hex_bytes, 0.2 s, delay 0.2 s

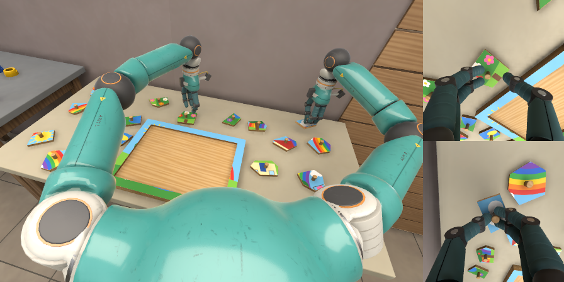R 410 488 638, 1 100 0, 5 0 -100, 3, tips 0 -11 145, 12 9 147, -12 8 147. L -54 498 696, 0 100 0, 46 0 -89, 30, tips 0 24 145, 12 -23 146, -12 -23 146. Base. Camera 1325, 4 70 71, 100 -6 0

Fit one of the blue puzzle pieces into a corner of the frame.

5948F07FE7F07FF920FFF800800800800800800800800800800800800800800800C28800800800800800800800800800800800800
